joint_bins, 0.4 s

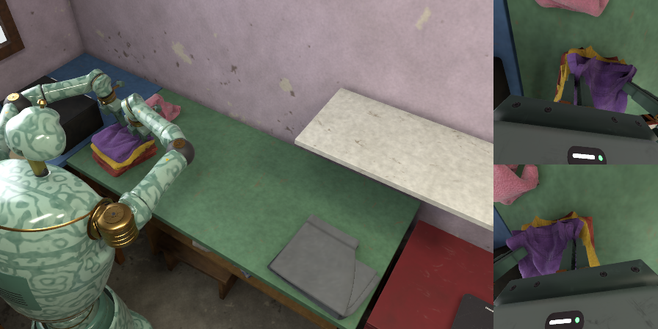R joints 108 11 -88 79 -126 96 58, 607 12 97, 22 15 -97, -30 -93 -21, 4. L joints 112 27 -95 72 -106 93 -3, 650 135 102, 9 -22 -97, -33 -93 18, 7. Torso joints 194. Base. Camera -440 -865 1296, 64 27 -72, 38 -92 0

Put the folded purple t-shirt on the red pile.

127 127 128 124 130 128 125 2 127 126 127 125 128 129 127 17 128 128 128 128
